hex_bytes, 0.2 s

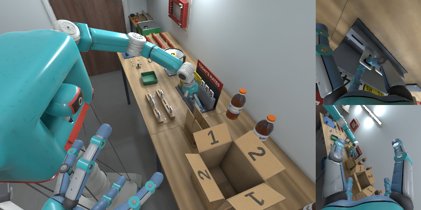R -72 258 122, 39 7 92, 92 -2 -39, 126, tips 0 -73 123, 72 0 123, 0 72 123, -72 0 123. L 194 709 728, 30 94 13, -88 33 -33, 0, tips 0 2 121, 96 0 108, 0 -11 125, -96 0 108. Base. Camera 779, -1 73 69, 100 1 0

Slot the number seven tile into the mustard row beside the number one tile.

8008008008008008000008008008008008008008008008008008008007FF80C82F800800800FF1800800800800800800800800800800800800800800800
